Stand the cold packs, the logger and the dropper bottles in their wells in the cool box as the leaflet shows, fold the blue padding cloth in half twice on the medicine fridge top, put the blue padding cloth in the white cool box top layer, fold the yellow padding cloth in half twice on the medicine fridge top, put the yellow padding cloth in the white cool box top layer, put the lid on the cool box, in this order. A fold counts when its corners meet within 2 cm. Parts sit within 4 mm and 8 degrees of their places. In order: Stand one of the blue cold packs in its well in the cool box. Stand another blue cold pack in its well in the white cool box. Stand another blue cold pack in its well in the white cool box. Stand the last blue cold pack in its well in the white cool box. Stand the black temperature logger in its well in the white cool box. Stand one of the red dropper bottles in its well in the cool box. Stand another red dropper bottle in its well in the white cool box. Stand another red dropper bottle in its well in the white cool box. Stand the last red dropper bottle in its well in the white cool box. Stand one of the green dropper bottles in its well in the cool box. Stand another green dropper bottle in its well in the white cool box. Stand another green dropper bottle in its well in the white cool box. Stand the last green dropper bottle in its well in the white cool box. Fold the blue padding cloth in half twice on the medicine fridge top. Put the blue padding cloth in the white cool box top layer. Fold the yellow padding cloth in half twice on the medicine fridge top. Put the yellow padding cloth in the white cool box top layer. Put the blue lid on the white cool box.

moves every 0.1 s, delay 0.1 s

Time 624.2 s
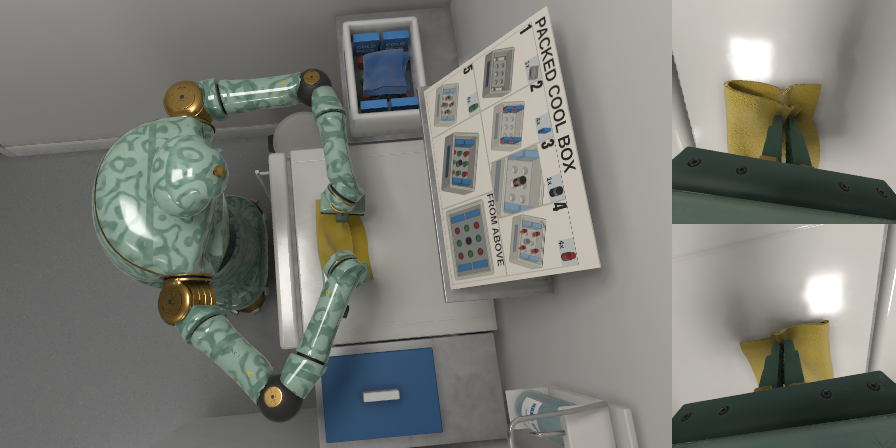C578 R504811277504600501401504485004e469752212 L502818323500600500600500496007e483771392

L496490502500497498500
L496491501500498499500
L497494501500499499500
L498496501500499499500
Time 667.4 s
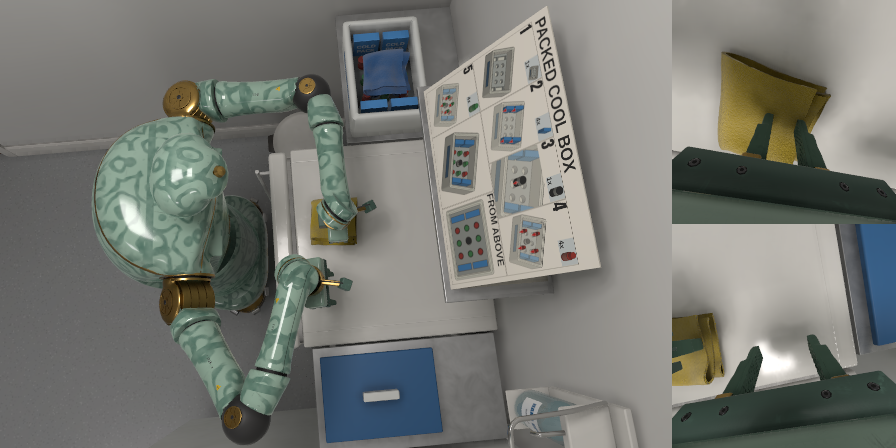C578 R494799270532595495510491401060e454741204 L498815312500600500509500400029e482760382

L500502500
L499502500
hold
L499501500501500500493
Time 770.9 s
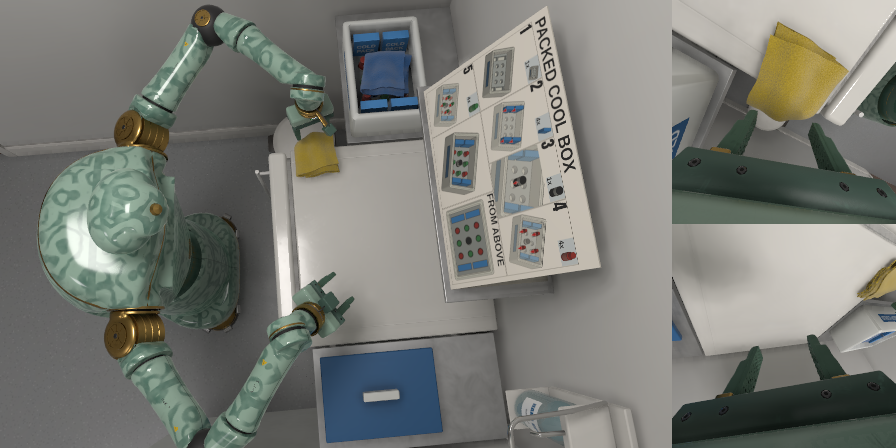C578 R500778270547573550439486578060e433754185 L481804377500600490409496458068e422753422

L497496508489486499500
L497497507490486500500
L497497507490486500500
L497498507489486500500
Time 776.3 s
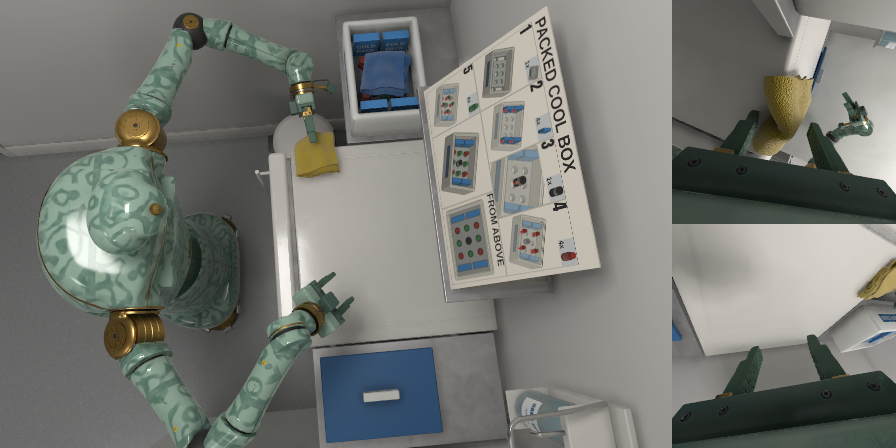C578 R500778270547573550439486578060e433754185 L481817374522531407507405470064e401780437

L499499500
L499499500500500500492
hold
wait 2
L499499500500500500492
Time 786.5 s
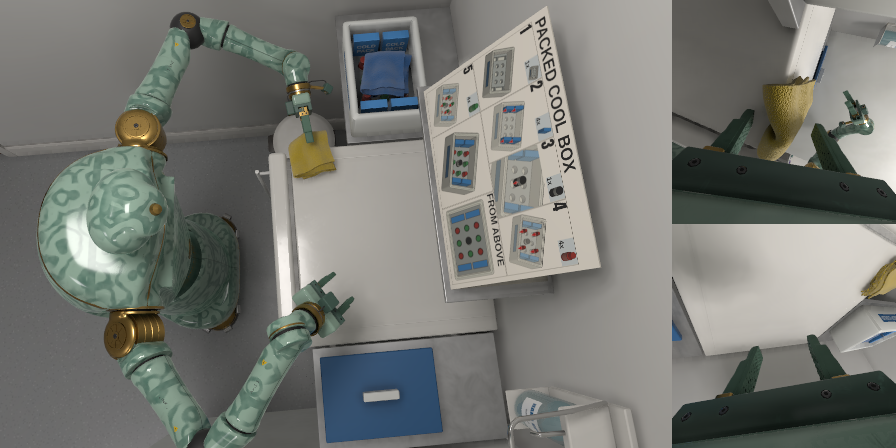C578 R500778270547573550439486578060e433754185 L480817374522531407507405470076e399780437

L510500502
L507499501
L504499500
hold
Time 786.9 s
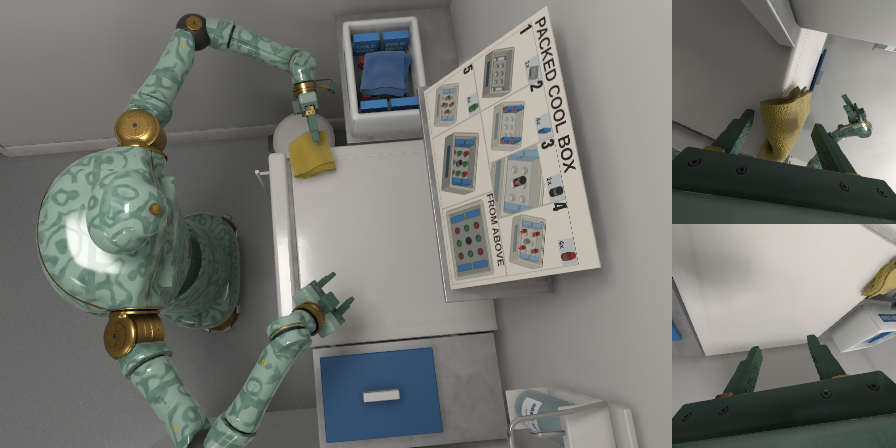C578 R500778270547573550439486578060e433754185 L484818375522531407507405470076e403780436

L500499500
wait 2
L499500500500500500492
hold
L499500500500500499492
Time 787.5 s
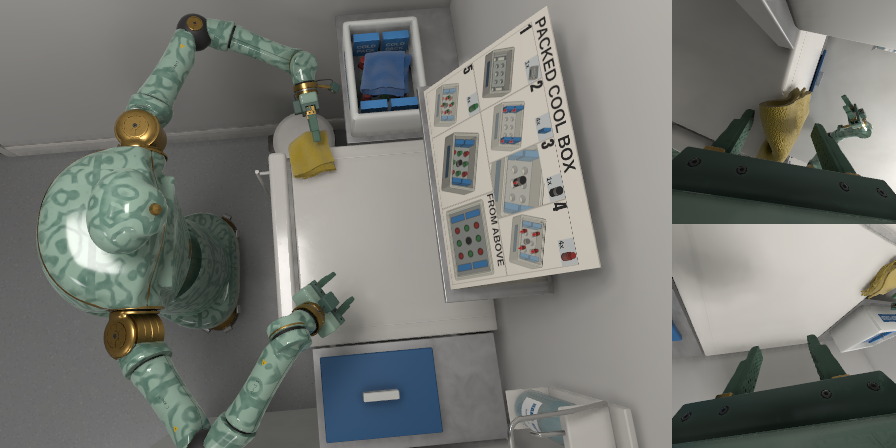C578 R500778270547573550439486578060e433754185 L484817375522531407507405470075e404780436

L500500500
L500500500500500500492
hold
hold
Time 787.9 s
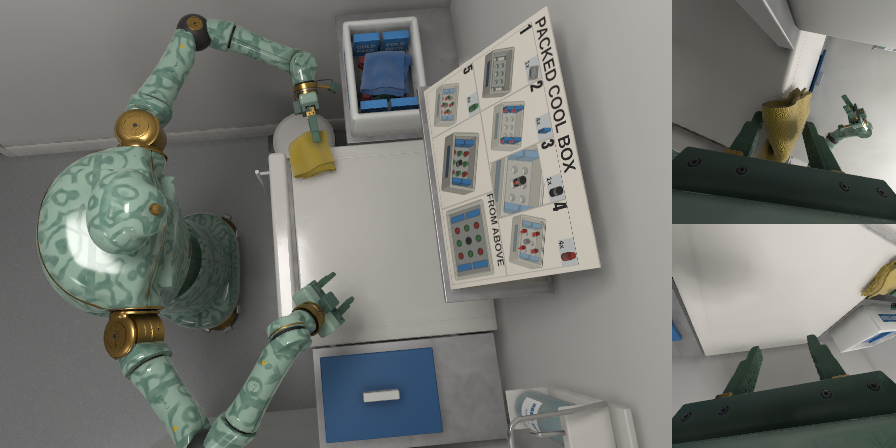C578 R500778270547573550439486578060e433754185 L484818375522531407507405470052e404780436

L499499500500500500492
hold
L499499500500500500494
hold
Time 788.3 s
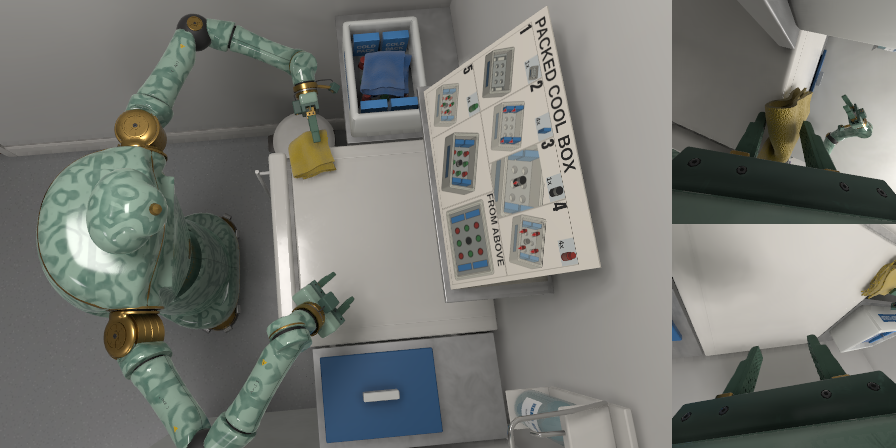C578 R500778270547573550439486578060e433754185 L484818375522531407507405470044e404780436

hold
hold
L500499500500500500492
hold
L500499500500500500497
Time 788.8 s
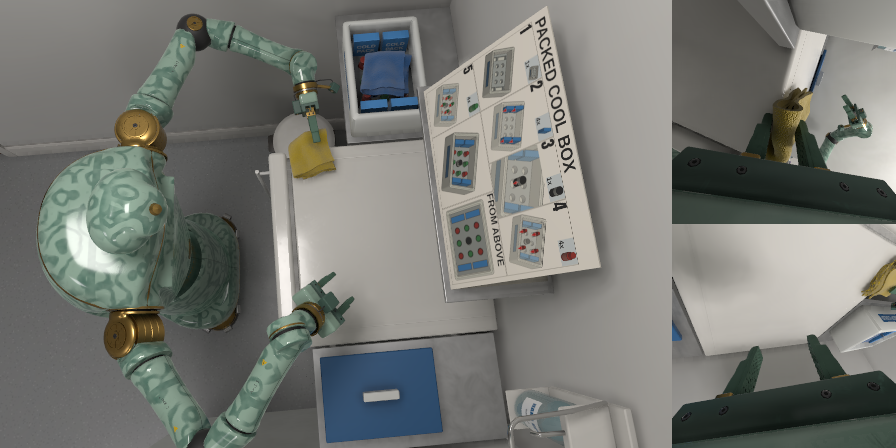C578 R500778270547573550439486578060e433754185 L484818375522531407507405470030e404780436

hold
L499499500500500500492
hold
L499499500500500499495
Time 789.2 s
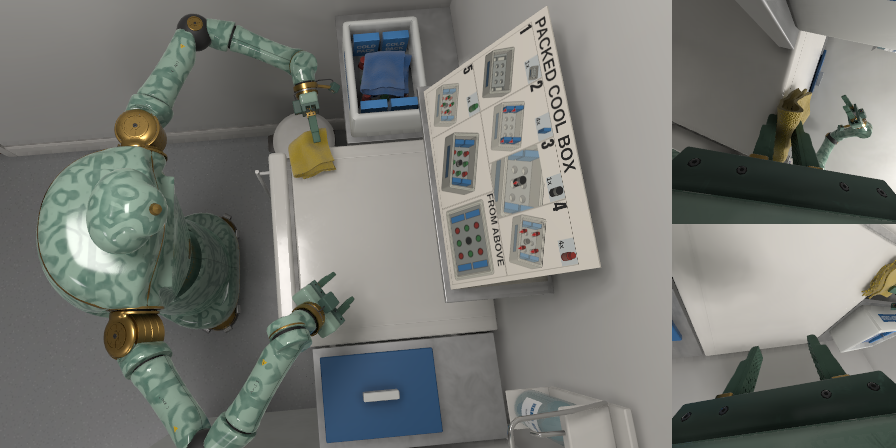C578 R500778270547573550439486578060e433754185 L484818375522531407507405470020e404780436

hold
L500499500500500500500
L500499500500500500493
hold
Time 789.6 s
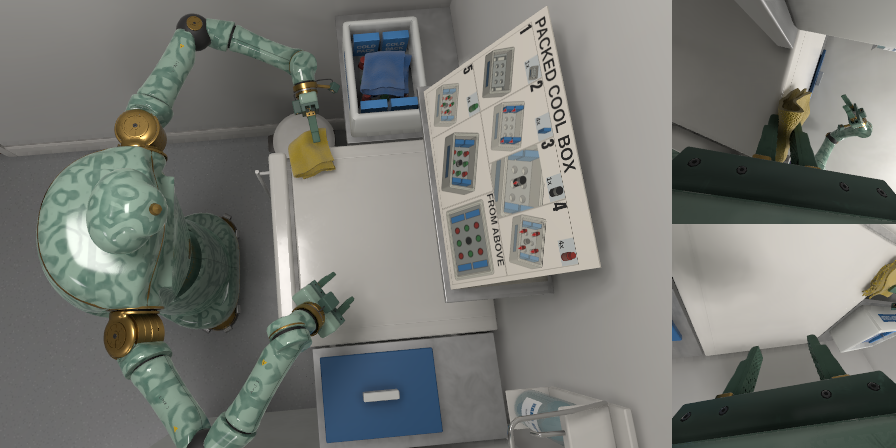C578 R500778270547573550439486578060e433754185 L484817375522531407507405470016e404780436

L499499500500500500495
hold
hold
hold
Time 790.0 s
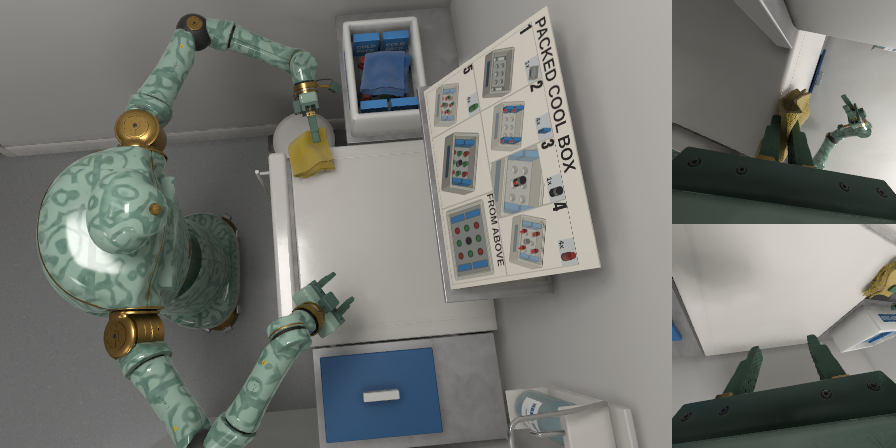C578 R500778270547573550439486578060e433754185 L484817375522531408507405470011e404780436

L499499500500500500496
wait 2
L499496498503500501500
L499492497506499502500
L499487496509498502500
L498485495511498502500
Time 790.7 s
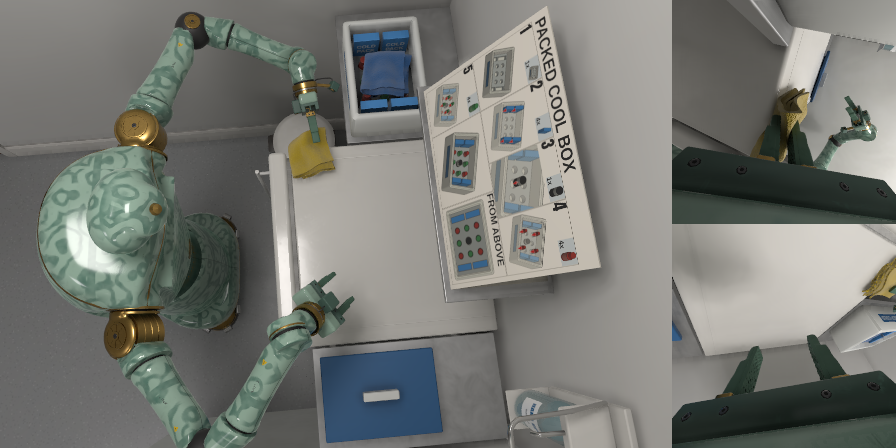C578 R500778270547573550439486578060e433754185 L484815374522536410509407465011e403778436

L498484495512499503500
L498483495513499504500
L498483494513498504500
L498484493514498504500
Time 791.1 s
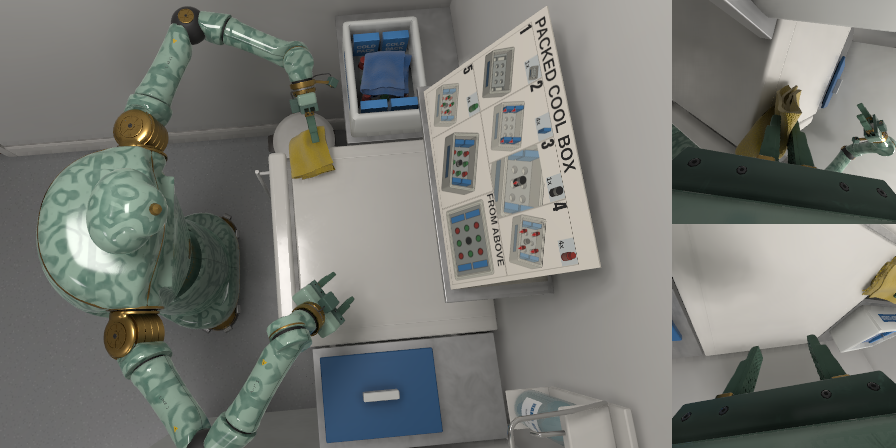C578 R500778270547573550439486578060e433754185 L483808372522552418514415450011e402773436

L498484493514497504500
L499484493514496504500
L498485492514496505500
L498485493514496505500
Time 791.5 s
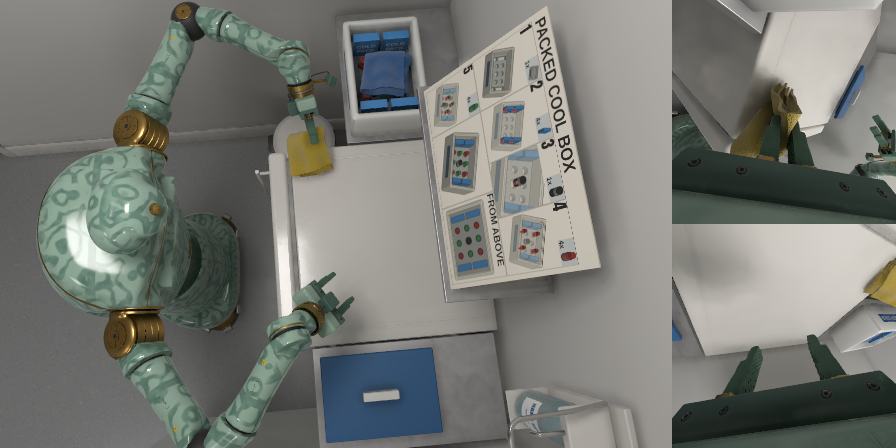C578 R500778270547573550439486578060e433754185 L483802369522568431522427435011e404768435

L498484493515496505500
Re501500500 L498483493515496504500e513475489
L499483493514496504500
L499484493514496505500
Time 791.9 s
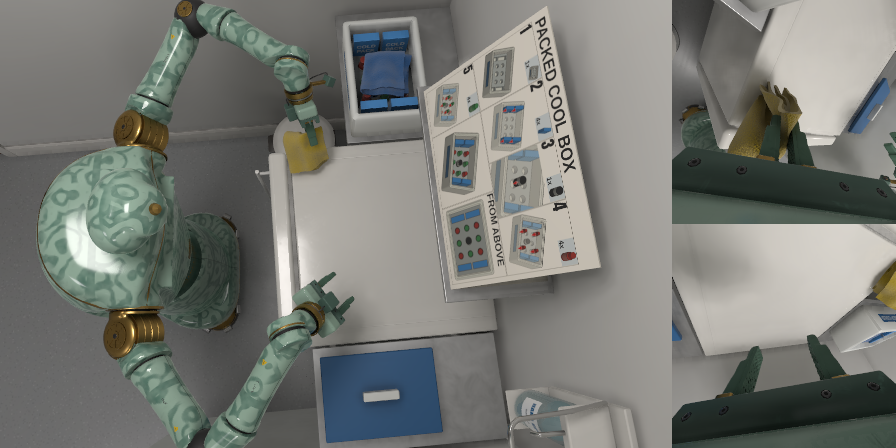C578 R500778270547573550439486578060e433754185 L483795366521582447531443424011e409759432

L499486494514494506500
L499486494513493506500
L499485494512492505500
L499485494511492506500
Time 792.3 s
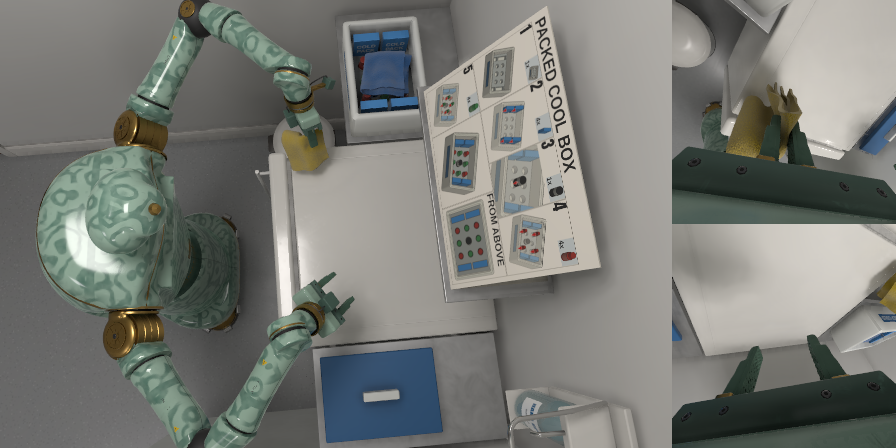C578 R501778270547573550439486578060e433754185 L483790363517591463540459418010e415749426

L500487495510493506500
L500489495509494505500
L499491496507496503500
L499494498505497502500
